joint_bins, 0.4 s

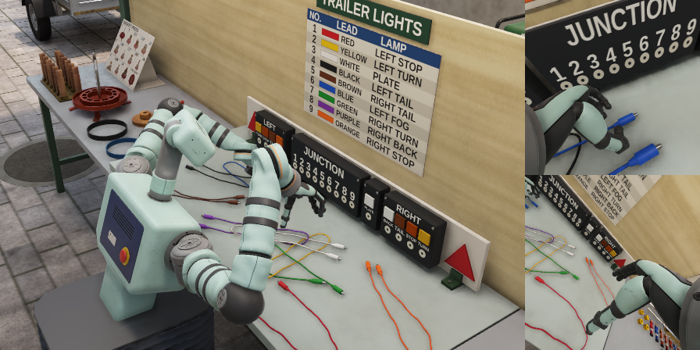R joints -67 92 146 113 164 -131 79, 310 -385 1142, 0 0 -100, 100 0 0, 81, tips 13 -10 103, 18 89 104, 3 90 105. L joints 123 72 -114 107 -127 31 -86, 642 152 827, 5 -48 -87, -99 -11 0, 22, tips 13 -15 90, 14 -64 91, 5 -37 62. Torso joints 97. Base. Camera -393 -1303 1918, 47 73 -50, 84 -54 0

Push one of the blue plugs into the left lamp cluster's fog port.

129 128 126 129 127 129 127 255 128 128 128 128 128 128 128 128 128 116 118 131 126 102 129 152 44 129 125 128 129 132 128 128 128 128 129 128 128 128
